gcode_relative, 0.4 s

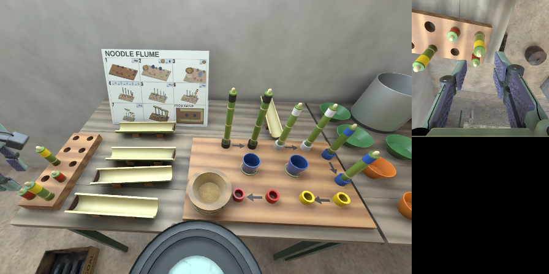R 492 416 165, 0 21 -98, -100 0 0, 41. Base. Head -8 48. Camera 234 -11 518, 66 -9 -74, -14 -99 0

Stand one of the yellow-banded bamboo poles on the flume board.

G91 G1 X0.1 Y2.2 Z-2.4 A0.3 B0.0 C0.0 S40.7
